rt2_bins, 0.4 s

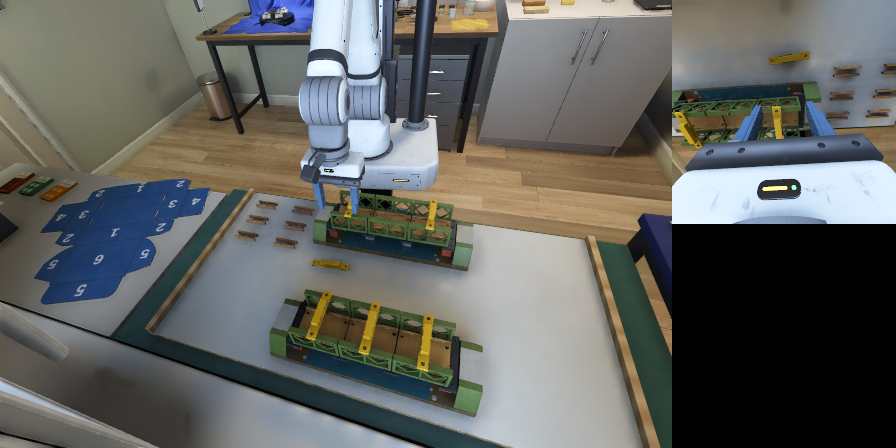R 454 -13 156, -1 0 -100, -10 -99 0, 62. Camera 926 112 599, -67 -19 -72, -18 98 -10

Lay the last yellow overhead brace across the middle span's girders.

0 163 114 84 128 127 134 112
